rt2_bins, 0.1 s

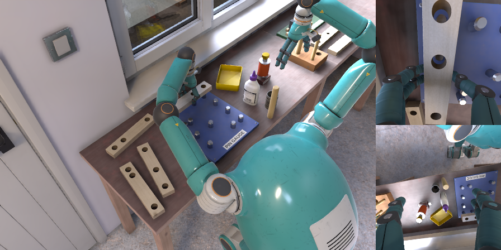R 305 -317 339, 0 0 -100, 0 100 0, 126, tips 0 -75 146, 12 74 147, -12 74 147. L 602 -30 78, 0 0 -100, -99 -13 0, 44, tips 0 30 145, 12 -31 147, -12 -31 146. Base. Camera -267 571 1095, 55 -37 -75, -60 -80 -5

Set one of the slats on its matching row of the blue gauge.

0 128 128 128 128 128 128 0 128 128 128 128 128 128 128 128 128 128 128 128 128 128 128 196 128 128 128 128 128 128 128 128 128 128 128 128
